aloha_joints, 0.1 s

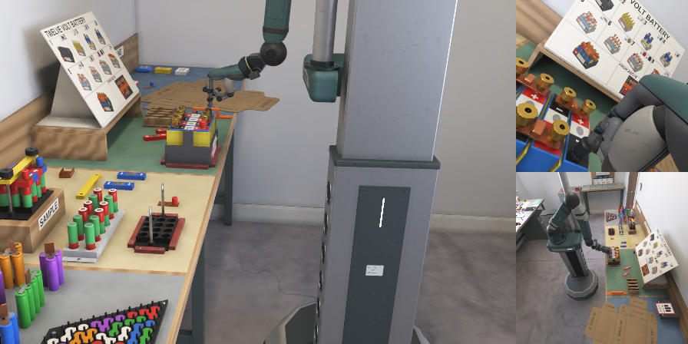R joints -77 38 139 -52 6, 150 463 967, 2 33 -94, 29 90 32, 0, tips 21 44 81, 17 48 125, 6 44 75. Torso joints 749. Base. Camera -1536 362 1431, 93 -2 -37, -1 -100 4
[-1.341, 0.659, 2.423, -0.915, 0.099, 0.00, 0.021, 0.044, 0.081, 0.017, 0.048, 0.125, 0.006, 0.044, 0.075, 0.749, 0.000, 0.000, 0.000]

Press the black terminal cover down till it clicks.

[-1.341, 0.685, 2.414, -0.931, 0.099, 0.00, 0.022, 0.044, 0.081, 0.017, 0.048, 0.125, 0.006, 0.044, 0.075, 0.749, 0.000, 0.000, 0.000]
